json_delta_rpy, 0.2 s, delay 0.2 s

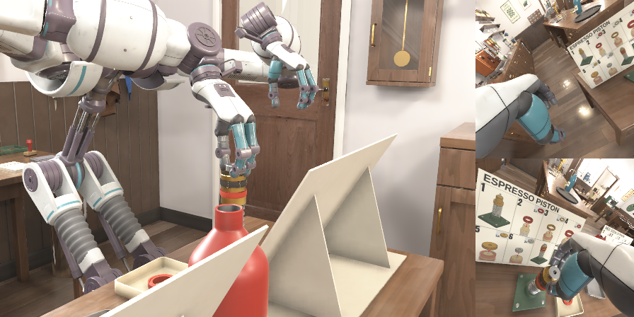R 678 -250 208, -1 2 -100, 90 -44 -2, 37, tips 21 29 153, 34 87 154, 9 87 154. L 585 169 299, 0 0 -100, -100 1 0, 60, tips 21 -18 154, 30 -98 155, 6 -98 154. Base. Camera 1177 -997 408, -53 82 -20, 84 55 1

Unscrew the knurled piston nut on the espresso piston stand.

{"right": {"position": {"x": -0.7, "y": 0.1, "z": -0.3}, "rotation": {"roll": -0.3, "pitch": 0.2, "yaw": -23.5}}}
